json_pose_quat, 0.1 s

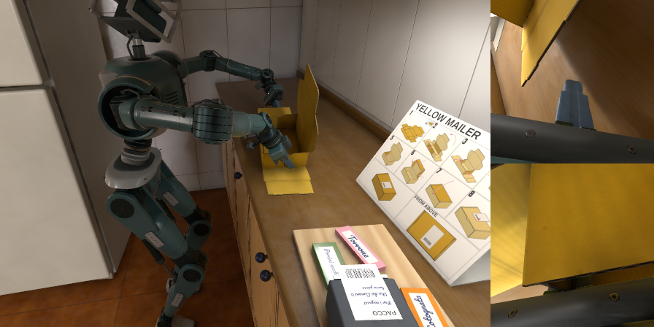R 524 -114 22, 53 21 -82, -1 97 25, 2. L 527 303 61, 23 -75 -62, -41 50 -76, 0. Base. Camera 368 -1049 552, 0 87 -49, 100 -1 -2
{"right": {"position": [0.524, -0.114, 0.022], "rotation": [0.273, 0.032, 0.954, 0.120], "gripper": 0.002}, "left": {"position": [0.527, 0.303, 0.061], "rotation": [0.011, -0.243, 0.867, -0.435], "gripper": 0.000}, "base": [0.000, 0.000, 0.000]}

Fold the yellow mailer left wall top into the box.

{"right": {"position": [0.523, -0.114, 0.020], "rotation": [0.276, 0.034, 0.952, 0.131], "gripper": 0.000}, "left": {"position": [0.527, 0.272, 0.049], "rotation": [0.010, -0.242, 0.869, -0.432]}}
